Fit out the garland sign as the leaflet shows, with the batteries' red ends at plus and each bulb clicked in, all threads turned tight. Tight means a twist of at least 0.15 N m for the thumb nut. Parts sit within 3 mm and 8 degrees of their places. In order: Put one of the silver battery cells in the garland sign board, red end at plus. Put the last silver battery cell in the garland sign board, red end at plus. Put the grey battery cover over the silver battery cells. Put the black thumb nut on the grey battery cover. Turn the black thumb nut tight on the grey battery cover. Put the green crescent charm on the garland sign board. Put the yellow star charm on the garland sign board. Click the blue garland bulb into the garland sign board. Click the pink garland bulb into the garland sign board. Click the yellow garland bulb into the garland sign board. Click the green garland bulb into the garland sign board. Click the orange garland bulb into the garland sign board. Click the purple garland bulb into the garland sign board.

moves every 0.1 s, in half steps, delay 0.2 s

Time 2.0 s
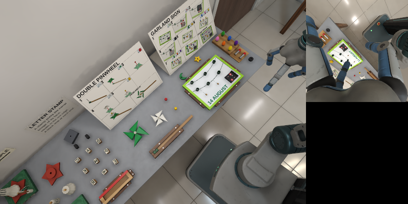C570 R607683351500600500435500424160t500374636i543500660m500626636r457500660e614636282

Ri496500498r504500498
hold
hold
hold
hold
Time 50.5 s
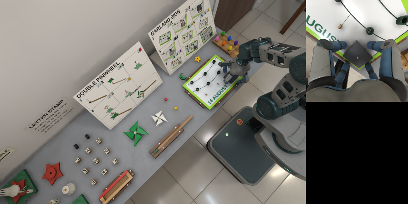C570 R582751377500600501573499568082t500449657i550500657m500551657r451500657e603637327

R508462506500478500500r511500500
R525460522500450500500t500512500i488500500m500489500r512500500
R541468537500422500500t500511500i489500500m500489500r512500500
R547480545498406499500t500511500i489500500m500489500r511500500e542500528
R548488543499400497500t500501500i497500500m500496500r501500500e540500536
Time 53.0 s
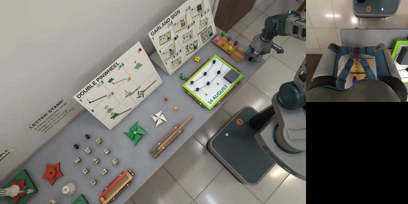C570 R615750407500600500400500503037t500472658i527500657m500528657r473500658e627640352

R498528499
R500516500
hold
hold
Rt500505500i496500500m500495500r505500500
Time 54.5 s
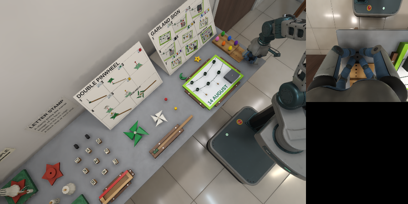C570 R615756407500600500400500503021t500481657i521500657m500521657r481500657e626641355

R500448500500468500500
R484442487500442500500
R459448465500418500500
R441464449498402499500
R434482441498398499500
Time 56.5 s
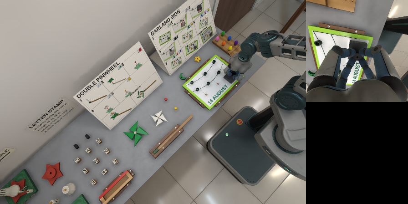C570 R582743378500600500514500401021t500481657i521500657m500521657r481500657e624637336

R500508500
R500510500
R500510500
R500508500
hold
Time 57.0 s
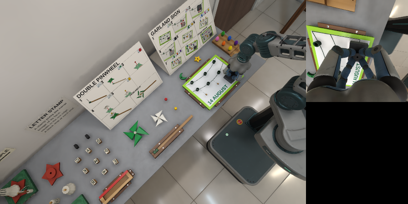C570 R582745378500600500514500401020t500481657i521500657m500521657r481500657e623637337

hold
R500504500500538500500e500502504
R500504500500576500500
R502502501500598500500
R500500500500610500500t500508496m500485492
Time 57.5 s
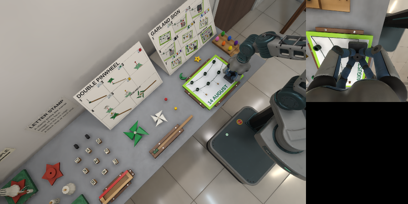C570 R582746378500600500487500401021t500481657i521500657m500521657r481500657e622637337

R500500500500614500500
R500500500500614500500
R499500502500616500500
R497500501500616500500
R497500501500614500500
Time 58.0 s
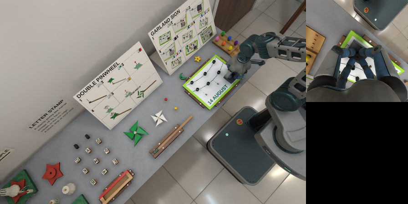C570 R582746378500600500404500473020t500481657i521500657m500521657r481500657e618637334

R497500501500614500500e486500493
R497500501500614500500
R497500501500614500500m501486493
R497500501500616500500
R497500501502614501500
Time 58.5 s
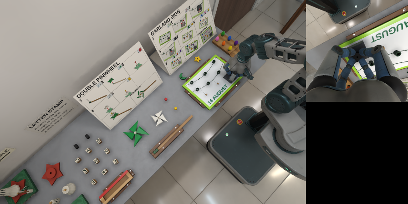C570 R582746378500600500431500572021t500481657i521500657m500520656r481500657e613637330

R497500501502614501500
R496500503500614500500
R498500504500614500500e483502493
R498500504502616501500
R498500504502616501500
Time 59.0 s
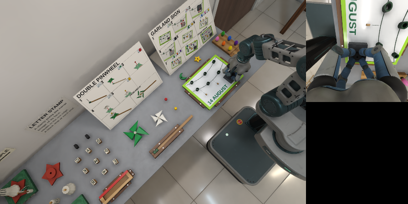C570 R582746378500600500530500595021t500481657i521500656m500520656r481500657e608637327

R498500504502614501500
R498500504502614501500
R498500504500616500500
R500500504500616500500
R500500504501612498500e488500496
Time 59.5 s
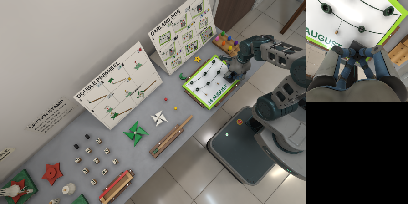C570 R582746378500600499598500518021t500481657i521500656m500520656r481500657e602637324

R500500504503604499500
R501500503502588501500
R501500503500554500500
hold
R501500503501502498500
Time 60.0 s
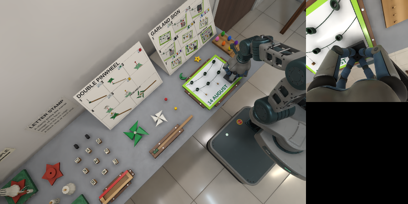C570 R581746378500600500585500448021t500481657i521500656m500521656r481500657e599637323

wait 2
Rt500506497i490500495m501489495r511500495
Rt500502499i496500498m500496498r504500498
Rt500499500i501500500m500501500r499500500
Rt500497500i503500500m500503500r497500500
Rt500495500i505500500m500505500r495500500
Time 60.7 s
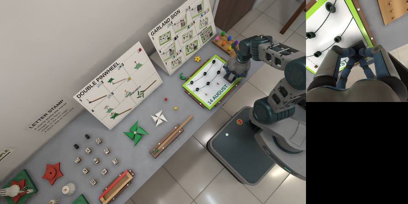C570 R581746378500600500584500446023t500480657i521500657m500522657r480500657e599637323

Rt500491500i508500500m500508500r491500499
Rt500494501i505500501m500505501r492500500
Rr496500500
R500500500500494500500t500499500
R500500500500464500500
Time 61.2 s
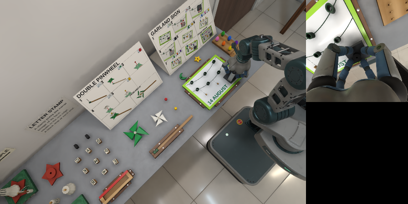C570 R582746378500600500585500447039t500472658i529500657m500529657r471500657e599637323

R500500500500428500500
R500500500500402500500
R500500500500392500500
R500498500500388500500e522498509
R500500500500386500500
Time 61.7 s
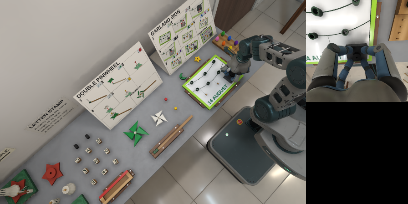C570 R581746378500600501598500522039t500471657i529500657m500529658r471500657e601637324

R503500499498386499500
R500500500498386499500
R500500500500386500500
R500500500499388502500
R501500498498388499500e524500515
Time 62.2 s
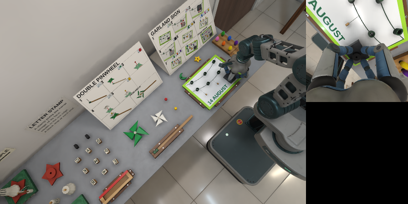C570 R582746378500600501537499593039t500471657i529500657m500529658r471500657e607637326

R500500500498386499500
R500500500500386500500
R500500500500386500500
R500500500500388500500
R500500500498388499500
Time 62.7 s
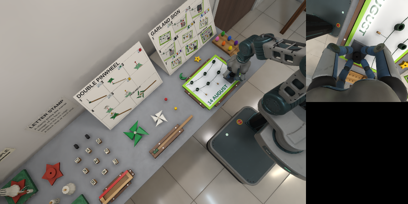C570 R582746378500600501429500570039t500471657i529500657m500529658r471500657e612637330

R500500500500386500500
R500500500500386500500
R500500500500388500500e523502516
R500500500500388500500
R500500500500386500500
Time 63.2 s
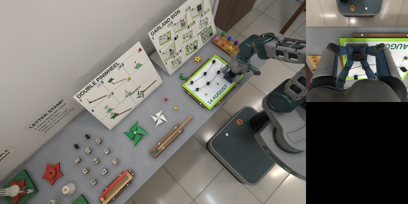C570 R581746378500600500404500472039t500471657i529500657m500529658r471500657e617637333

R500500500500386500500
R500500500500386500500
R500500500500388500500
R500500500500398500500
R500500500500414500500
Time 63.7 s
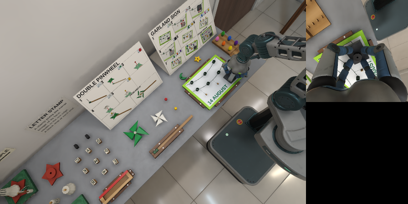C570 R582746378500600500468500405039t500471657i529500657m500529658r471500657e621637336

R501500498500448500500
R500498500500482500500
hold
R500500500
Rt500505500i494500500m500494500r505500500
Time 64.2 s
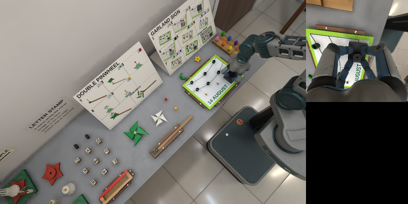C570 R582746378500600500509500400039t500471657i529500657m500529658r471500657e622637337

Rt500510500i490500500r511500500
Ri495500500m500494500
Rt500505500i495500500m500494500r505500500
Rt500500499i498500499m500498499r501500499
Rt500503498i492500497m500494497r505500497
Rt500506497i489500495m500490495r510500495
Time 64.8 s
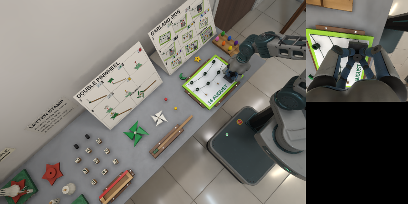C570 R582746378500600500509500400024t500479657i521500658m500522658r479500657e622637337

hold
R500498500500506500500
R500498500500536500500
R500500500500572500500
R500500500500596500500i489500495r510500496
R500498500500608500500t500506497i488500494m500489495r511500495e492498494
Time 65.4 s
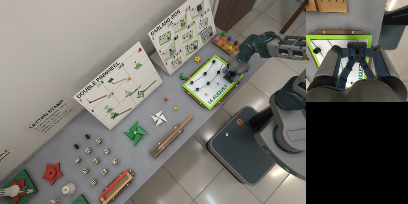C570 R582746378500600500472500404021t500481656i520500657m500521657r480500657e621637337

R500498500500612500500t500507497i486500493m500487494r513500494
R500500500500614500500i485500493
R499498502500614500500
R499498502500614500500
R499498502501614498500
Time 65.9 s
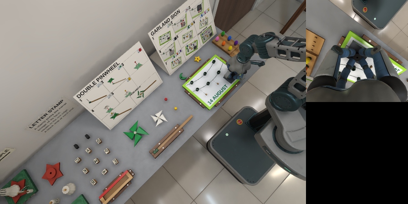C570 R582746378500600500406500466021t500481656i520500657m500521657r481500657e618637334

R497498501501614498500
R499498502500614500500e487500491
R499498502502614501500
R498500504502614501500
R498500504500614500500
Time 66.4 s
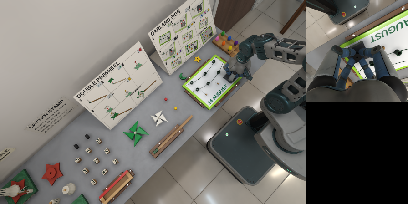C570 R582746378500600500433500574021t500481656i520500657m500520657r481500657e613637331

R498498504500612500500
R498498504502614501500
R498498504502614501500
R500498504500614500500e484500492
R500500504500614500500i486499492r513499493
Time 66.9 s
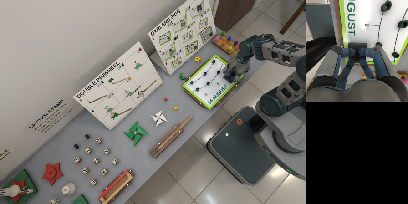C570 R582746378500600500522500598021t500481656i520500657m500520657r480500657e607637327

R501500503503614499500i486499492r513499493
R501498503503614499500i486499493r513499493
R501498503500614500500i486499493r513499493
R501498503500614500500i486499493r513499493e487500495
R501498503500612500500i486498493m499488494r513498493
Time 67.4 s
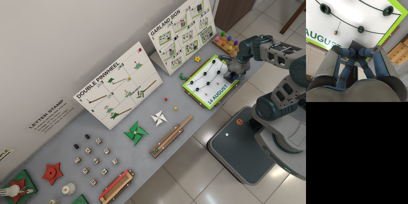C570 R582746378500600500596500528021t500481656i520500657m500520657r480500656e602637325

R501498503502602501500i486498493m499488494r513498493
R500498500501588498500i486498494m499488494r513498494
R500498500501552498500i486498494m499488494r514498494
R500498500500518500500i486498493m499488494r513498494
Rt500506497i488498494m499490495r511498495
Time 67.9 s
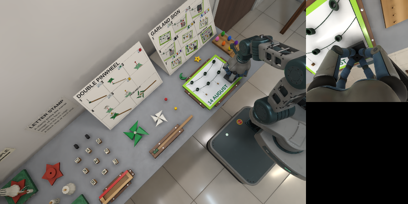C570 R582746378500600500585500448021t500481656i520500657m500521657r480500656e599637323

Rt500504498i490498495m499492496r509498496
Ri490498495m499492496r509498496
Ri490498495m499492496r509498496
Ri490498495m499492496r509498496
Ri490498495m499492496r509498496
Ri490498496m499492497r509498496
Ri490498496m499492497r509498496
Ri490498495m499492497r509498496
Ri490498495m499492496r509498496
Rt500502499i495499498m499496498r505499498
Rt500499500i500500501m500500499r501500500
Rt500498500i502500500m500502500r498500500
R500498500t500496500i504500500m500504500r496500500
Rt500493500i508500499m500507500r493500499
Rm500505500r494500500
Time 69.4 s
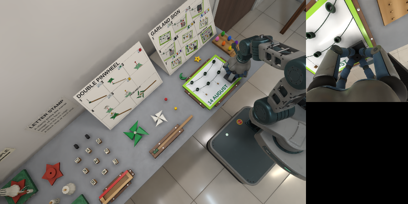C570 R582746378500600500585500447026t500478656i522500658m500524657r478500657e599637323

Rt500496501
Rt500498501r498500501
R500500500500480500500
R500500500500446500500
R500500500500414500500
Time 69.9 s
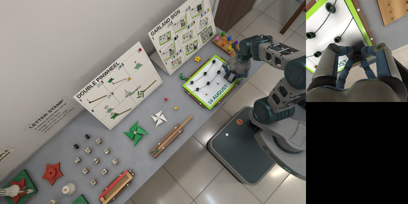C570 R582746378500600500588500452038t500472657i529500657m500528657r472500657e599637323

R501500498500396500500e520498506
R500500500500390500500
R502498501500388500500
R500500500500386500500
R500500500500386500500
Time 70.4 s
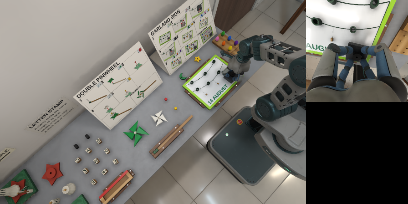C570 R582746378500600500591500542038t500472658i529500657m500528657r471500658e603637325

R500500500500388500500e523500512
R501500498498388499500
R503500499498386499500
R500500500500386500500
R498500499500388500500
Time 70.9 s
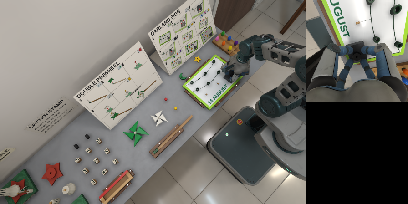C570 R582746378500600500496500600038t500472658i529500657m500528657r471500658e609637327

R500498500500388500500
R500500500498386499500e525500517
R500500500498386499500
R500500500500388500500
R500500500500388500500
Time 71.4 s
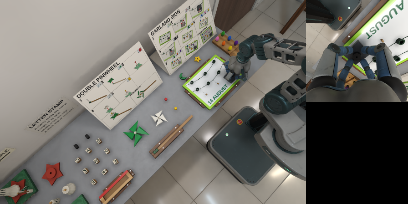C570 R582746378500600500416500554038t500472658i529500657m500528657r471500658e614637331

R500500500500386500500
R500500500500386500500
R500498500500388500500
R500498500500388500500
R500500500500386500500
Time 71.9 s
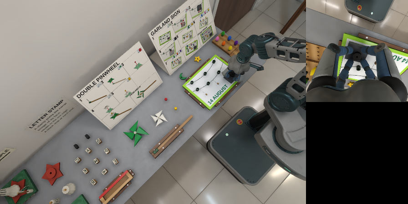C570 R582746378500600501412500453038t500472658i529500657m500528657r471500658e619637334

R500500500500386500500
R500500500500392500500
R500500500500404500500
R500500500500430500500
R500500500500466500500
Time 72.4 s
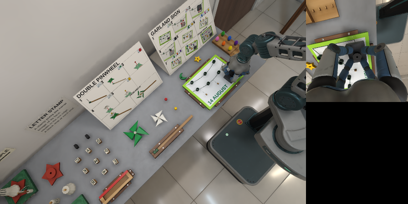C570 R582746378500600500493500400038t500472658i529500657m500528657r471500658e622637337

hold
hold
hold
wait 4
Rt500505500i489500501m500490501r505500500
hold
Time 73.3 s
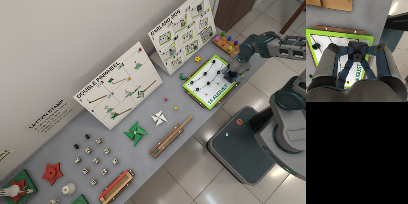C570 R582746378500600500508500400038t500472658i529500657m500528657r471500658e622637337

Rt500505500i495500500m500495500r506500500
Rt500505500i499500500m500498500r506500500
R500502500t500505500i499500499m500499499r506500500
Rt500502499i493500498m500493498r504500498
Rt500504497i488500495m500488495r507500496
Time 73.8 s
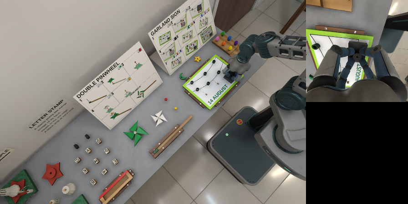C570 R582746378500600500508500400023t500480658i522500658m500522658r480500658e622637337

Rt500505496i487500494m500487494r508500494
R500500500500520500500i488500495r508500496
R500498500500556500500t500504498r508500496e500500500
R499498502500586500500
R499498502500604500500t500506498i487500494m500487494r510500495
R499498502500612500500t500506497i486500493m500485493r511500494
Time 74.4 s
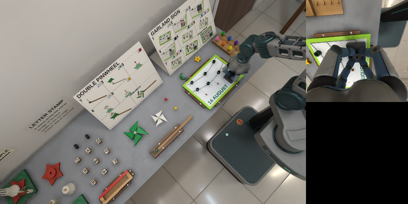C570 R582746378500600500462500407021t500480656i520500658m500520657r480500656e621637337

R500500500502614501500t500507497i484500492m500484492r512500494
R500498500503614499500
R499498502501614498500
R499498502500612500500
R500498500500612500500e489500492
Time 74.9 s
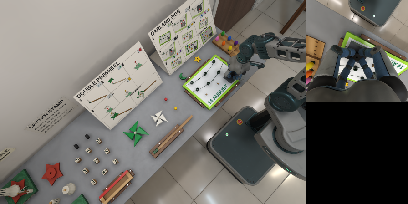C570 R582746378500600500402500478021t500480656i520500657m500520657r480500656e617637333

R500498500500614500500
R499500502500614500500
R500500500502614501500
R500498500500614500500
R500498500500614500500
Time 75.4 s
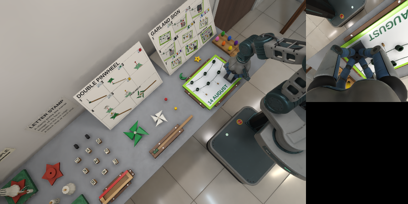C570 R582746378500600500433500575021t500480656i520500657m500519657r480500656e613637330

R500498500501614498500
R500498500501614498500
R500500500500612500500e483500493
R500500500500612500500
R500498500500614500500
